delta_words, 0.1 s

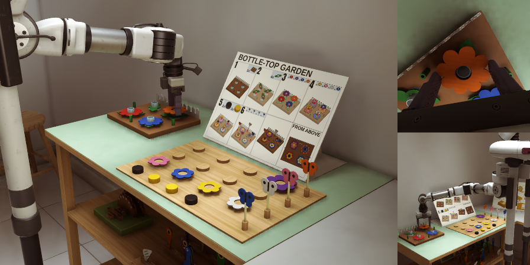R -84 546 1619, 2 100 1, 30 0 -95, 78. Base. Camera 601, 0 37 93, 100 0 0

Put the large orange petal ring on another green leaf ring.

R down 3 close 9 B500500500
